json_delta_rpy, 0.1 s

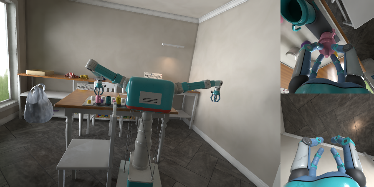R 306 -802 193, -1 1 -100, 95 -32 -1, 31, tips 0 -22 123, 22 0 123, 0 22 123, -22 0 123. L 261 550 131, 1 0 -100, -96 -27 -1, 30, tips 0 22 123, 22 0 123, 0 -22 123, -22 0 123. Base. Camera -1401 133 509, 98 -3 -19, -1 -99 12

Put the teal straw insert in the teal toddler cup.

{"left": {"position": {"x": 0.5, "y": -0.7, "z": 4.9}, "grip": 0.25}}
